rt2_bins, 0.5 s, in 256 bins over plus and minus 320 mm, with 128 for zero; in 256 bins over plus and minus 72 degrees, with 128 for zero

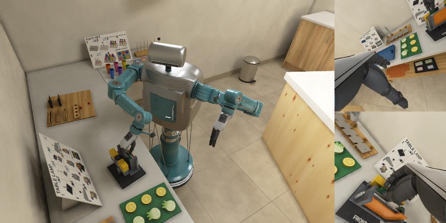R 574 46 204, 0 -6 -100, 93 -38 3, 9, tips 15 33 124, 24 57 125, 6 57 125. L 309 420 302, 0 0 -100, -100 0 0, 96, tips 15 12 123, 21 -106 124, 4 -106 125. Base. Camera 1105 562 1129, -66 -36 -66, -50 87 3

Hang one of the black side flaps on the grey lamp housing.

0 125 98 136 128 128 126 184 128 126 128 128 132 128 128 131 128 128 128 128 128 128 128 0 128 128 128 128 128 128 128 128 128 128 128 128
